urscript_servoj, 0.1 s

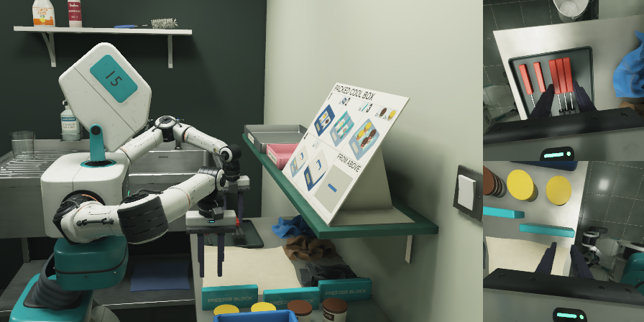R joints 119 54 -106 119 -71 90 -26, 379 -225 92, 0 0 -100, -100 4 0, 36. L joints 120 41 -123 94 -70 75 -44, 503 244 50, 4 0 -100, 100 3 4, 47. Torso joints 252. Base. Camera 280 -1344 673, 15 96 -24, 99 -15 1
servoj([2.0832, 0.9482, -1.8460, 2.0786, -1.2424, 1.5625, -0.4465]) # right
rq_move(183) # right
servoj([2.0922, 0.7190, -2.1497, 1.6360, -1.2209, 1.3175, -0.7758]) # left
rq_move(162) # left
set_torso([0.252])
set_base([0.000, 0.000, 0.0000])

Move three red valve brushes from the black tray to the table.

servoj([2.0990, 0.7026, -2.1371, 1.6377, -1.2071, 1.3360, -0.7718]) # left
rq_move(177) # left
